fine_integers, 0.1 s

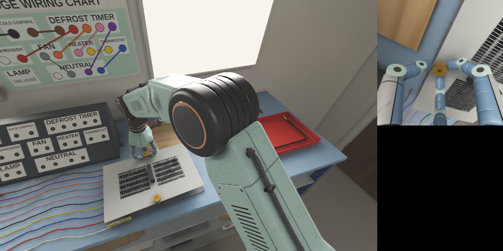R 510 227 72, 0 1 -100, -100 3 0, 31, tips 0 -24 146, 20 11 146, -20 12 146. Base. Camera 54 185 633, 69 -22 -69, -30 -95 0
51033,22684,7180,-21866,22479,44,3062,0,-2366,14627,1991,1136,14623,-2020,1171,14643,0,0,0

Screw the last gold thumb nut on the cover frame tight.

51053,22680,7152,-24786,19220,56,3063,0,-2377,14627,1971,1116,14612,-1943,1103,14636,0,-6,0
